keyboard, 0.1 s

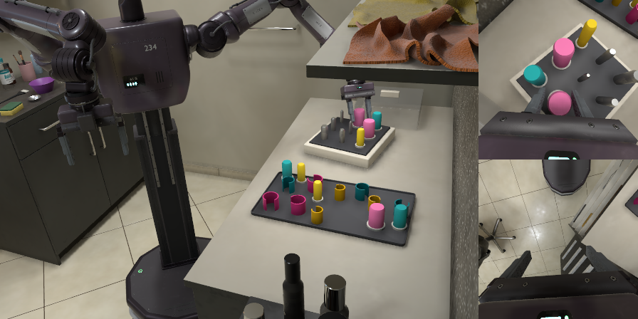R -361 453 875, 0 100 0, 97 0 25, 110. L 381 695 1465, 5 88 -48, -99 -1 -12, 51. Base. Camera 780, -4 49 87, 100 9 0

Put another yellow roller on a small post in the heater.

L> r12
